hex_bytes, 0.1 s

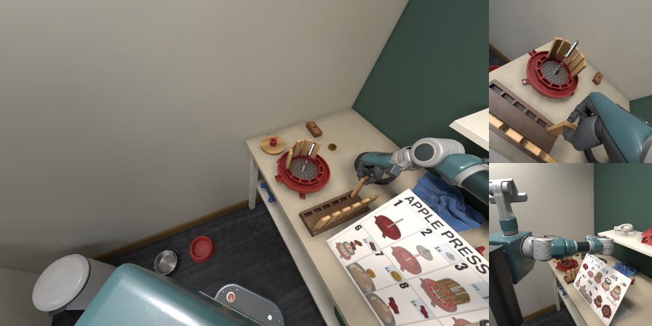R 408 554 345, 7 99 -15, -43 17 89, 0, tips 15 36 124, 16 56 126, 6 44 69, -10 40 62, -21 40 55. Base. Camera 692, 0 80 60, 100 0 0

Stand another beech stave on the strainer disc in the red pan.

85385A79C7E67DD724FFF8008008008008008008008017F48017FF7F47F98017ED800800800
